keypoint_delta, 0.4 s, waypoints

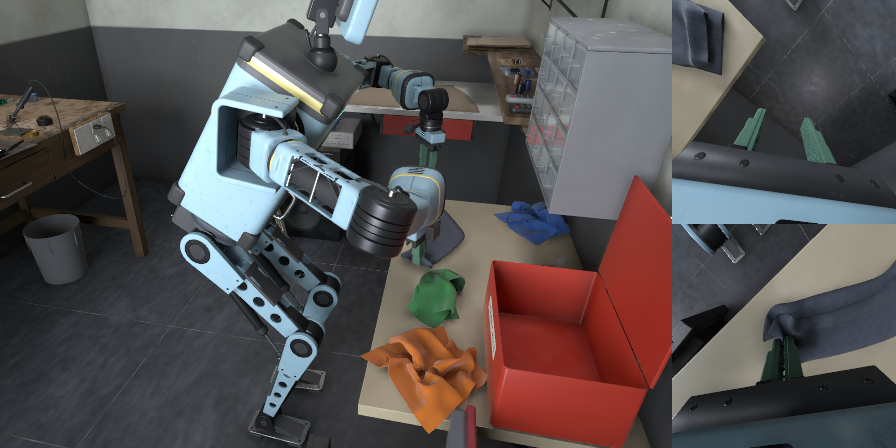R 203 656 1004, 7 99 9, 64 -11 76, 4. L 293 602 1464, 1 100 0, -30 1 96, 50. Base. Camera 672, 0 49 87, 100 0 0

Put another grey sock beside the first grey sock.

R533450547492499481484504477 L500500500500500500501501500 B500500500
